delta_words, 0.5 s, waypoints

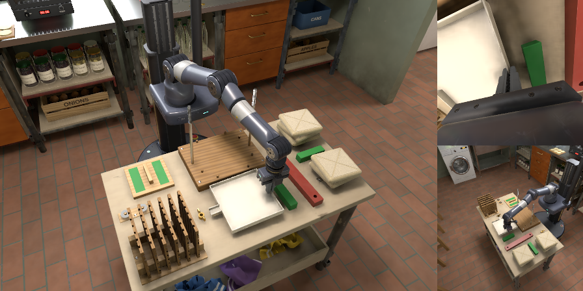R 212 1008 787, -1 100 -1, 92 1 39, 4. Base. Camera 1055, 1 70 71, 100 -1 0

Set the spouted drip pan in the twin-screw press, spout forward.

R left 2 up 38 near 3 tipnear 1 cw 3 tipleft 3 close 4 B500500500
